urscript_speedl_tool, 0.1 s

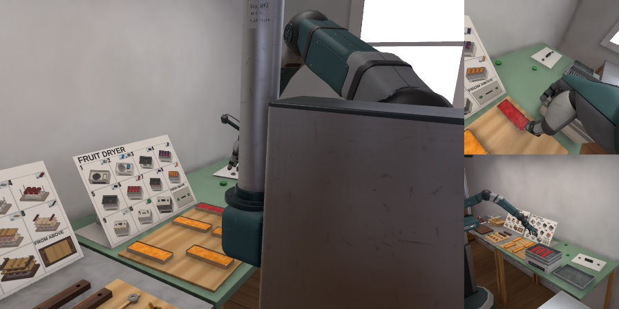R 10 344 1145, -40 92 -4, 26 16 95, 35, tips 15 13 124, 15 81 125, 6 44 74. Base. Camera 548, 1 26 97, 100 -2 0

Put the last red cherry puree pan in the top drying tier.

speedl(in_tool([0.000, 0.000, 0.000, 0.00, 0.00, 0.00]), a=5)
rq_move(162)
set_thumb([0.000, 0.000, 0.000])
set_index([0.000, 0.000, 0.000])
set_middle([0.000, 0.000, 0.000])
set_base([0.000, 0.000, 0.00])
